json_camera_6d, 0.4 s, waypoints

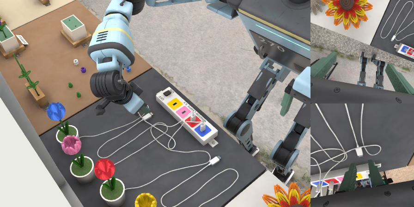R -41 11 1116, 42 30 85, -62 -59 52, 27. L 323 44 728, 7 62 78, -72 -51 47, 110. Base. Camera 1718, -7 -62 -78
{"right": {"position": [-0.041, 0.011, 1.116], "rotation": [-0.665, 0.744, 0.062, -0.617, -0.595, 0.516], "gripper": 0.027}, "left": {"position": [0.323, 0.044, 0.728], "rotation": [-0.692, 0.593, -0.411, -0.718, -0.511, 0.472], "gripper": 0.110}, "base": [0.000, 0.000, 0.000]}

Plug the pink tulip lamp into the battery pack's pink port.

{"right": {"position": [-0.034, 0.012, 1.124], "rotation": [-0.668, 0.741, 0.067, -0.612, -0.599, 0.517], "gripper": 0.021}, "left": {"position": [0.323, 0.044, 0.728], "rotation": [-0.692, 0.593, -0.411, -0.719, -0.511, 0.472], "gripper": 0.110}, "base": [0.000, 0.000, 0.000]}
